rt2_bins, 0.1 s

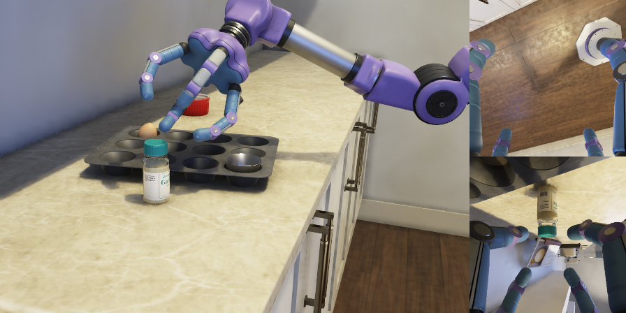R 819 -229 145, 54 63 -56, -29 76 58, 85, tips 0 -52 179, 53 0 179, 0 53 179, -53 0 179. L 444 406 285, 0 0 -100, 0 -100 0, 195, tips 0 110 179, 110 0 179, 0 -110 179, -110 0 179. Camera 817 638 356, -11 -94 -31, -99 10 4

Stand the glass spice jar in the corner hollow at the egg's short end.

0 131 131 124 128 128 128 143 128 128 128 128 128 128 128 128 128 128 128 128 128 128 128 128 128 128 0 128 128 128 128 128 128 128 128 128 128 128 128
